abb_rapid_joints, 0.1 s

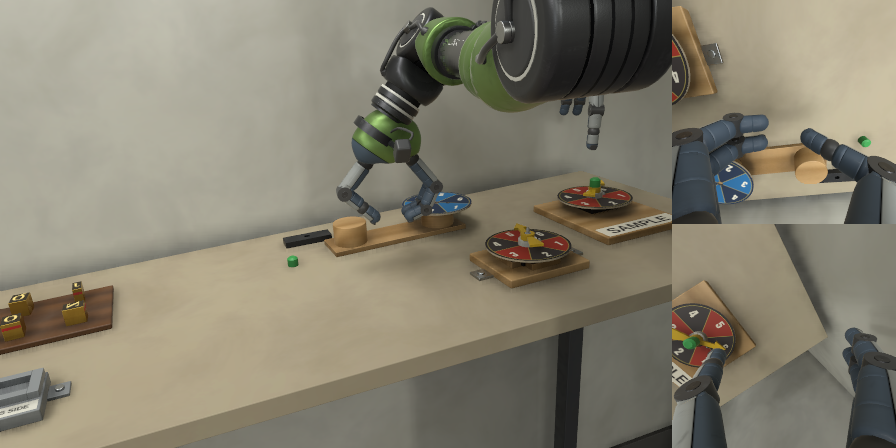R joints -1 28 63 17 -115 27, 623 -187 124, 22 0 -98, 89 -40 20, 126, tips 0 -75 146, 12 74 147, -12 74 147. L joints -9 3 88 -40 -90 -93, 488 225 67, -2 0 -100, 20 98 -1, 31, tips 0 25 129, 12 -23 130, -12 -23 131. Torso joints 805. Camera -224 502 352, 90 -25 -35, -30 -95 -9
T_ROB_R: MoveAbsJ [-0.5,28.3,63.3,17.0,-115.4,26.6], vmax, fine, tool0;
T_ROB_R: g_MoveTo 126.1;
T_ROB_R: Set_thumb [0.0,-74.9,145.6];
T_ROB_R: Set_index [11.5,73.6,146.7];
T_ROB_R: Set_middle [-11.5,73.6,146.7];
T_ROB_L: MoveAbsJ [-9.1,3.0,88.0,-39.5,-89.7,-93.2], vmax, fine, tool0;
T_ROB_L: g_MoveTo 31.0;
T_ROB_L: Set_thumb [0.0,24.9,129.2];
T_ROB_L: Set_index [11.5,-23.2,130.3];
T_ROB_L: Set_middle [-11.5,-23.2,130.7];
Set_torso [804.6];

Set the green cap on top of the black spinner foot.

T_ROB_L: MoveAbsJ [-0.5,6.9,83.1,-39.3,-83.0,-98.9], vmax, fine, tool0;
T_ROB_L: Set_thumb [0.0,24.8,129.2];
T_ROB_L: Set_index [11.5,-23.3,130.2];
T_ROB_L: Set_middle [-11.5,-23.3,130.6];
